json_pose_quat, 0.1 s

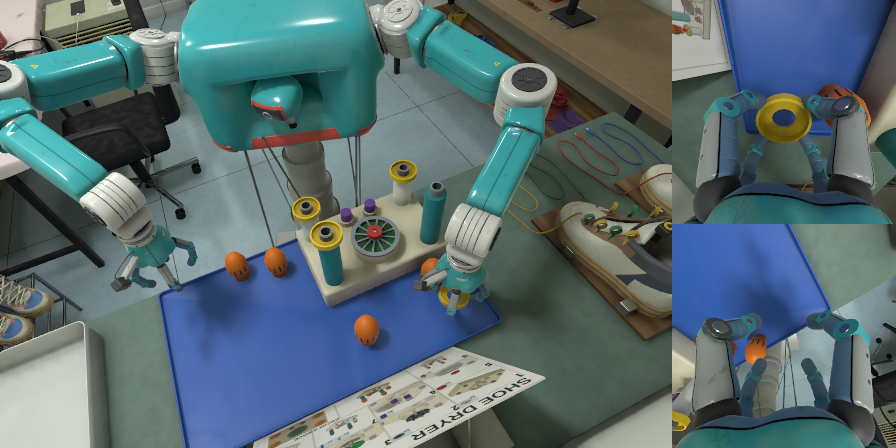R 476 -250 964, 0 0 -100, -88 -47 -1, 66, tips 0 -40 123, 40 0 123, 0 40 123, -39 0 123. L 550 298 877, 0 0 -100, -42 -91 0, 54, tips 0 34 123, 34 0 123, 0 -34 123, -34 0 123. Base. Camera 917 101 1631, -61 -2 -80, 8 99 -9
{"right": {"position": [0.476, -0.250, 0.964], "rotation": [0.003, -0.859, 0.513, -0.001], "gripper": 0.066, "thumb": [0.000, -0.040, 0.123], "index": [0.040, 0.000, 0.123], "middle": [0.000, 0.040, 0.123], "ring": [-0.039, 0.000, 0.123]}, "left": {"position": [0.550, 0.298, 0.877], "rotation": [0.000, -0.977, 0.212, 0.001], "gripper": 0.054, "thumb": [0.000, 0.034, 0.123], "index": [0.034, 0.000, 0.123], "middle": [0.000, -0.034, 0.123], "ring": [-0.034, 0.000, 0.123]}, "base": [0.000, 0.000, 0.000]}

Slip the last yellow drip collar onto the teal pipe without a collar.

{"right": {"position": [0.476, -0.250, 0.963], "gripper": 0.067}, "left": {"position": [0.543, 0.297, 0.928], "rotation": [0.000, -0.977, 0.213, 0.002], "gripper": 0.040, "thumb": [0.000, 0.025, 0.120], "index": [0.020, 0.000, 0.119], "middle": [0.000, -0.020, 0.119], "ring": [-0.020, 0.000, 0.119]}}
